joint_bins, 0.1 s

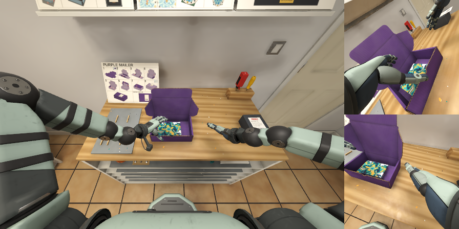R joints 135 70 28 132 24 8 -16, 417 -183 996, -11 66 -74, 96 -10 -24, 23, tips 47 87 62, 22 120 81, 4 126 89, -15 121 82. L joints 128 25 17 130 -19 34 -52, 457 63 994, 17 -30 -94, -82 48 -31, 81, tips 51 -5 100, 20 -109 92, 4 -110 97, -11 -106 94. Torso joints 793. Base. Head 0 50. Camera 131 -1 1522, 64 0 -77, 0 -100 0

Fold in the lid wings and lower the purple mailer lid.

128 128 128 128 128 128 128 74 128 128 128 128 128 128 128 128 128 128 128 128 128 128 128 128 128 128 128 110 120 114 120 128 127 127 128 126 126 127 126 126 128 128 128 128 128 128
